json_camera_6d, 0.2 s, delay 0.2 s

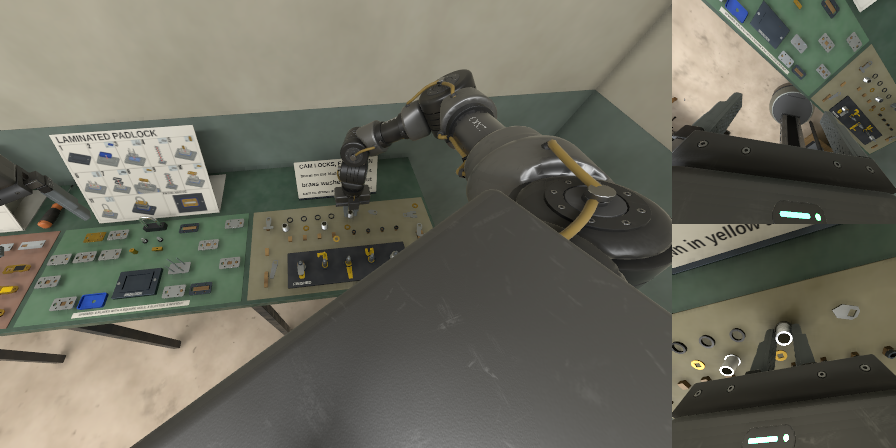R 52 -41 880, 0 54 84, 99 -10 6, 23. L -477 10 394, 0 54 84, 81 -49 31, 110. Head -36 58. Camera 745, 0 -53 -85
{"right": {"position": [0.052, -0.041, 0.880], "rotation": [-0.115, -0.839, 0.532, 0.993, -0.098, 0.061], "gripper": 0.023}, "left": {"position": [-0.477, 0.010, 0.394], "rotation": [-0.584, -0.686, 0.435, 0.812, -0.494, 0.312], "gripper": 0.110}, "head": [-0.624, 1.007]}

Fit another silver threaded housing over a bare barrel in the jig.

{"right": {"position": [0.052, -0.043, 0.876], "rotation": [-0.115, -0.840, 0.530, 0.993, -0.098, 0.062], "gripper": 0.000}, "left": {"position": [-0.477, 0.010, 0.394], "rotation": [-0.585, -0.685, 0.434, 0.811, -0.495, 0.313], "gripper": 0.110}, "head": [-0.622, 1.007]}
